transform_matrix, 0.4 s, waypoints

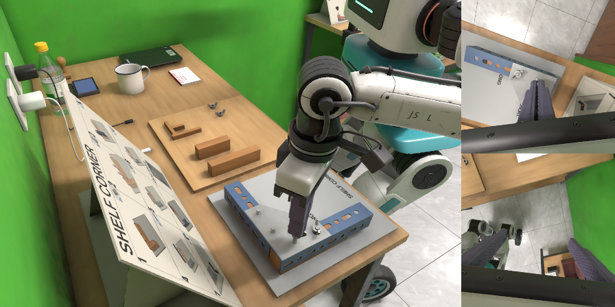R 350 -380 296, 0 0 -100, 0 -100 0, 128. L 420 486 102, 0 0 -100, 63 78 0, 3. Base. Camera 570 831 548, -8 -77 -63, -99 11 0
right matrix: 1.000 -0.001 0.000 0.350 -0.001 -1.000 0.001 -0.380 0.000 -0.001 -1.000 0.296; gripper: 0.128
left matrix: -0.780 0.626 -0.003 0.420 0.626 0.780 0.000 0.486 0.002 -0.002 -1.000 0.102; gripper: 0.003
base: 0.000 0.000 0.000

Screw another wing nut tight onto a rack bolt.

right matrix: 1.000 0.000 0.000 0.349 0.000 -1.000 0.000 -0.380 0.000 0.000 -1.000 0.296
left matrix: -0.779 0.627 -0.002 0.420 0.627 0.779 0.003 0.488 0.003 0.001 -1.000 0.096; gripper: 0.000
